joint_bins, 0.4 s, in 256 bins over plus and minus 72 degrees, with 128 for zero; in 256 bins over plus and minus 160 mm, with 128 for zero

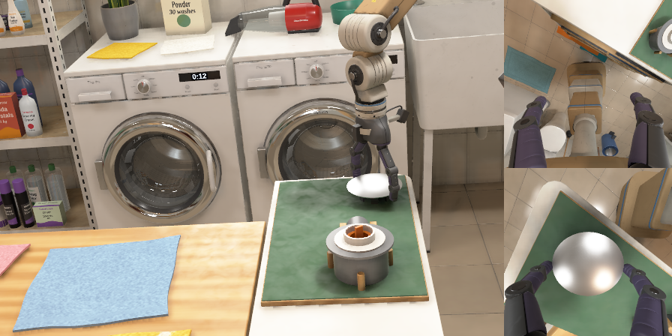R joints 86 85 -122 98 -54 -5 9, 231 -549 43, 0 0 -100, -5 100 0, 108, tips 0 -62 146, 0 62 147. L joints 115 -14 -90 90 -83 24 -74, 283 -29 292, 0 0 -100, 0 -100 0, 126, tips 0 75 146, 0 -74 147. Torso joints 635. Base. Camera 934 606 711, -33 -85 -41, -91 40 -11

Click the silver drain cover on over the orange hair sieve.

128 128 128 128 128 128 128 179 128 139 129 128 108 129 128 128 128 128 128 128 128 255 128 128 128 128 128 128 128 128 128 128
